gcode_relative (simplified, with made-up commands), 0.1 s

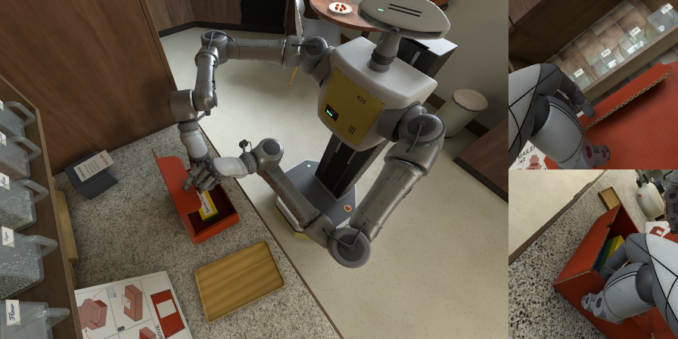R 661 -145 950, 28 1 -96, 2 100 2, 0, tips 18 49 133, 17 68 135, 7 48 67, -11 46 60. L 711 -5 1082, 85 -5 -53, -53 3 -85, 25, tips 14 -24 134, 16 -83 134, 7 -47 75, -11 -43 69. Base. Camera 732 325 1647, -29 -44 -85, -84 55 0

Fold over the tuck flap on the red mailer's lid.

T2 G91 G1 X5.0 Y0.1 Z-4.4 A0.2 B2.5 C-0.2 S27.1
